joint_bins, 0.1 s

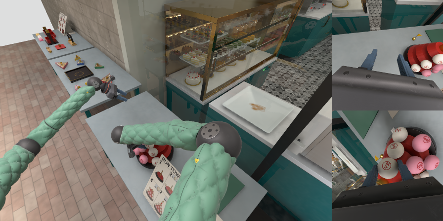R joints 106 3 -120 104 -111 86 -121, 723 128 206, 53 -34 -78, -53 58 -62, 53. L joints 40 50 -20 89 -98 69 -31, 914 461 287, 54 -54 -64, -71 -71 0, 56. Torso joints 731. Base. Camera 313 -254 998, 61 39 -69, 53 -85 -1

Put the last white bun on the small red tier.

127 127 128 125 128 127 127 99 128 128 128 128 128 128 128 130 128 128 128 128
